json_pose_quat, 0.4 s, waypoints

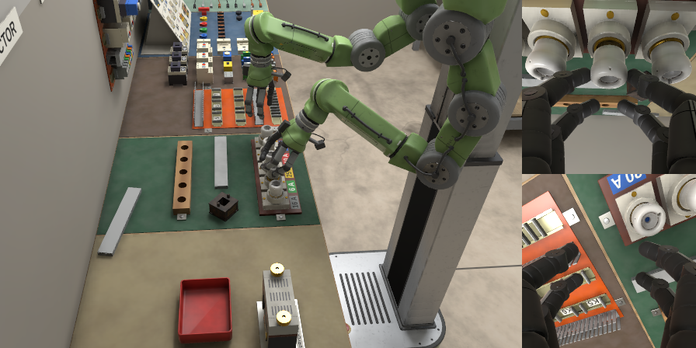R 430 -198 113, 0 0 -100, 39 92 0, 60, tips 19 -38 147, 18 38 147, -18 38 147, -18 -38 147. L 425 54 93, 56 0 -83, 0 100 0, 33, tips 18 24 147, 18 -25 147, -18 -17 145, -18 18 145. Base. Camera 549 1083 927, -8 -76 -64, -100 8 2
{"right": {"position": [0.430, -0.198, 0.113], "rotation": [0.002, -0.200, -0.980, 0.002], "gripper": 0.060, "thumb": [0.019, -0.038, 0.147], "index": [0.018, 0.038, 0.147], "middle": [-0.018, 0.038, 0.147], "ring": [-0.018, -0.038, 0.147]}, "left": {"position": [0.425, 0.054, 0.093], "rotation": [0.294, 0.001, 0.956, 0.000], "gripper": 0.033, "thumb": [0.018, 0.024, 0.147], "index": [0.018, -0.025, 0.147], "middle": [-0.018, -0.017, 0.145], "ring": [-0.018, 0.018, 0.145]}, "base": [0.000, 0.000, 0.000]}

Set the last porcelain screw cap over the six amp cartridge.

{"left": {"position": [0.426, 0.054, 0.094], "rotation": [0.295, 0.001, 0.956, 0.000], "gripper": 0.044, "thumb": [0.018, 0.031, 0.147], "index": [0.018, -0.031, 0.147], "middle": [-0.018, -0.024, 0.146], "ring": [-0.018, 0.024, 0.146]}}
